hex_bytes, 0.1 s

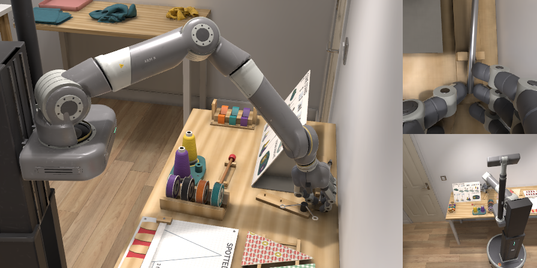R 379 977 1267, 36 90 24, 91 -28 -30, 7, tips 0 -16 176, 30 10 178, 0 14 179, -30 10 178. Base. Camera 1010, 1 51 86, 100 -1 0

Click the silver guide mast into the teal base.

8157E57F47F17EF829FFF800800800800800800800800800800800800800800800
